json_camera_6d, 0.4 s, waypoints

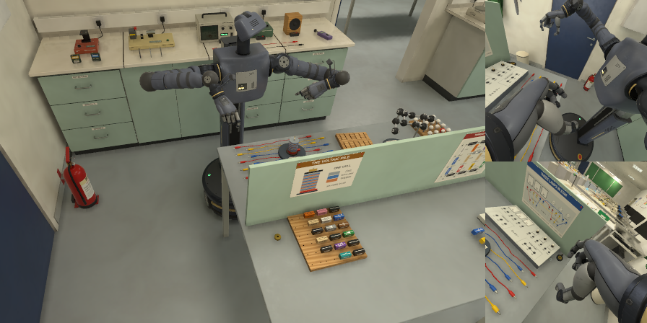R -44 -175 1484, 15 73 67, 55 50 -67, 40, tips 15 9 116, 15 85 117, 7 43 74, -10 40 66, -22 39 60. L 319 -381 1748, -58 5 81, 69 -49 53, 38, tips 15 -10 124, 15 -83 126, 6 -44 74, -10 -41 66, -21 -39 60. Base. Camera 1238, 3 -71 -70
{"right": {"position": [-0.044, -0.175, 1.484], "rotation": [0.821, -0.466, 0.328, 0.550, 0.498, -0.670], "gripper": 0.040, "thumb": [0.015, 0.009, 0.116], "index": [0.015, 0.085, 0.117], "middle": [0.007, 0.043, 0.074], "ring": [-0.010, 0.040, 0.066], "little": [-0.022, 0.039, 0.060]}, "left": {"position": [0.319, -0.381, 1.748], "rotation": [-0.422, -0.872, -0.249, 0.694, -0.487, 0.529], "gripper": 0.038, "thumb": [0.015, -0.010, 0.124], "index": [0.015, -0.083, 0.126], "middle": [0.006, -0.044, 0.074], "ring": [-0.010, -0.041, 0.066], "little": [-0.021, -0.039, 0.060]}, "base": [0.000, 0.000, 0.000]}

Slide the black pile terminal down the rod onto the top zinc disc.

{"right": {"position": [0.003, -0.038, 1.455], "rotation": [0.942, -0.335, -0.003, 0.188, 0.538, -0.822], "gripper": 0.040, "thumb": [0.015, 0.009, 0.116], "index": [0.015, 0.086, 0.117], "middle": [0.007, 0.043, 0.075], "ring": [-0.010, 0.040, 0.066], "little": [-0.021, 0.039, 0.059]}, "left": {"position": [0.319, -0.381, 1.747], "rotation": [-0.421, -0.872, -0.250, 0.695, -0.487, 0.530], "gripper": 0.039, "thumb": [0.015, -0.010, 0.124], "index": [0.015, -0.083, 0.126], "middle": [0.006, -0.044, 0.075], "ring": [-0.010, -0.041, 0.065], "little": [-0.021, -0.039, 0.059]}, "base": [0.000, 0.000, 0.000]}
